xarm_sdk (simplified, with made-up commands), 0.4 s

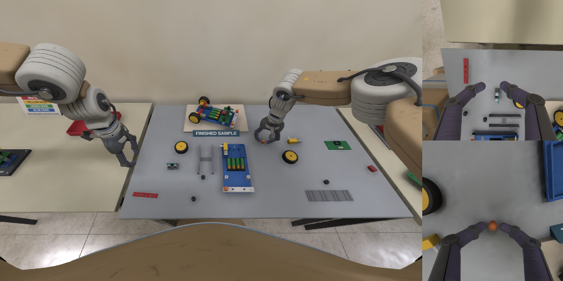R 491 -252 818, 0 -1 -100, 31 95 -1, 24, tips 0 -21 146, 0 20 146. L 338 268 935, 1 0 -100, 100 7 1, 26, tips 0 22 146, 0 -21 147. Base. Head 0 54. Camera 94 1 1376, 58 0 -81, 0 -100 0
right.set_servo_cartesian([490.7, -251.8, 818.4, -179.6, 0.0, 161.7])
right.set_gripper_position(163)
right.move_thumb(0.0, -20.7, 145.9)
right.move_index(0.0, 20.1, 146.4)
left.set_servo_cartesian([338.4, 268.3, 935.1, 179.7, -0.1, 93.8])
left.set_gripper_position(173)
left.move_thumb(0.0, 21.6, 146.0)
left.move_index(0.0, -20.7, 146.7)
base.move(0.0, 0.0, 0.0)
head.move(-0.1, 54.3)

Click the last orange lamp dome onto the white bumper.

right.set_servo_cartesian([490.6, -251.7, 818.2, -179.6, 0.0, 161.7])
right.set_gripper_position(71)
right.move_thumb(0.0, -12.1, 145.9)
right.move_index(0.0, 12.7, 146.4)
left.set_servo_cartesian([338.6, 268.2, 935.1, 179.6, -0.1, 93.8])
left.set_gripper_position(172)
left.move_thumb(0.0, 22.0, 146.6)
left.move_index(0.0, -20.6, 147.0)
head.move(0.0, 54.3)
